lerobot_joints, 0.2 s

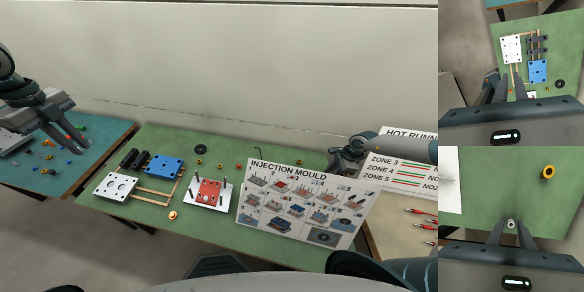R joints 92 79 -124 95 -93 58 -54, 468 -603 880, 1 0 -100, 94 -33 1, 36. L joints 122 69 -109 120 -75 94 -60, 477 396 1199, 0 0 -100, 94 -33 0, 17. Torso joints 819. Base. Camera 133 -8 1543, 67 -7 -74, -10 -100 0
{"right_j1.pos": 92.0, "right_j2.pos": 78.6, "right_j3.pos": -124.2, "right_j4.pos": 94.9, "right_j5.pos": -92.9, "right_j6.pos": 57.5, "right_j7.pos": -53.6, "right_grip.pos": 28, "left_j1.pos": 122.4, "left_j2.pos": 69.1, "left_j3.pos": -108.8, "left_j4.pos": 119.5, "left_j5.pos": -74.9, "left_j6.pos": 94.5, "left_j7.pos": -60.3, "left_grip.pos": 13, "t1.pos": 819.0, "forward.pos": 0.0, "left.pos": 0.0, "turn_left.pos": 0.0}

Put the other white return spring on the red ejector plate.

{"right_j1.pos": 92.0, "right_j2.pos": 78.6, "right_j3.pos": -124.1, "right_j4.pos": 94.8, "right_j5.pos": -92.8, "right_j6.pos": 57.5, "right_j7.pos": -53.8, "right_grip.pos": 0, "left_j1.pos": 122.4, "left_j2.pos": 69.0, "left_j3.pos": -108.8, "left_j4.pos": 119.5, "left_j5.pos": -74.9, "left_j6.pos": 94.5, "left_j7.pos": -60.3, "left_grip.pos": 13, "t1.pos": 819.0, "forward.pos": 0.0, "left.pos": 0.0, "turn_left.pos": 0.0}
